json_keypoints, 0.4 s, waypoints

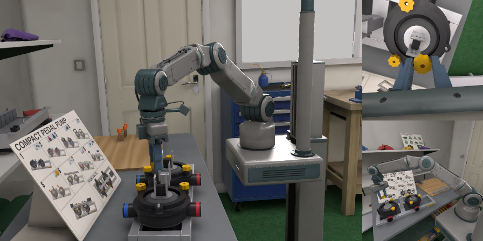R 479 508 1057, 0 -1 -100, -27 96 -1, 28. Base. Camera 465 1494 1399, -6 -97 -22, -100 7 -4
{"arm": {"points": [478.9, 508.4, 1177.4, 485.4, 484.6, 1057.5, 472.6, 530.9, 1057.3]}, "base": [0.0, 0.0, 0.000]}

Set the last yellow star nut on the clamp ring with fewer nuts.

{"arm": {"points": [477.0, 562.0, 1129.4, 481.8, 553.4, 1009.4, 471.9, 570.7, 1009.4]}, "base": [0.1, 0.0, -0.001]}
